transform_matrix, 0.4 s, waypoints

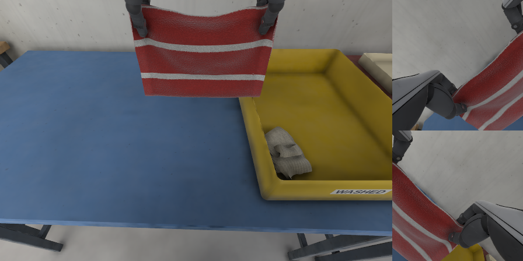R 571 -120 284, 26 0 -97, 97 -1 26, 1, tips 15 34 124, 22 50 126, 5 51 126. L 572 94 282, 25 0 -97, -97 0 -25, 5, tips 14 -31 125, 20 -50 126, 4 -52 125. Base. Head 0 50. Camera 212 0 407, 64 0 -77, 0 -100 0
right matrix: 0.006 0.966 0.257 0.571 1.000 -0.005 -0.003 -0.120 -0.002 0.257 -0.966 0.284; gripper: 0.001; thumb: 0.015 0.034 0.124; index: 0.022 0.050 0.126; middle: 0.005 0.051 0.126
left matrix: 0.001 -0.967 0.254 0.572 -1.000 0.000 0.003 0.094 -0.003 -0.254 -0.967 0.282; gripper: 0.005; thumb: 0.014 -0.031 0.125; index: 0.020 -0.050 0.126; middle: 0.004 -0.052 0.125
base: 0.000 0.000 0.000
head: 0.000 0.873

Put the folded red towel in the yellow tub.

right matrix: 0.006 0.966 0.257 0.571 1.000 -0.005 -0.003 -0.120 -0.001 0.257 -0.966 0.284; gripper: 0.000; thumb: 0.016 0.050 0.119; index: 0.020 0.039 0.121; middle: 0.005 0.045 0.123
left matrix: 0.001 -0.967 0.254 0.572 -1.000 -0.001 0.003 0.094 -0.003 -0.254 -0.967 0.282; gripper: 0.000; thumb: 0.016 -0.048 0.120; index: 0.020 -0.040 0.121; middle: 0.004 -0.046 0.122
base: 0.005 -0.122 0.006
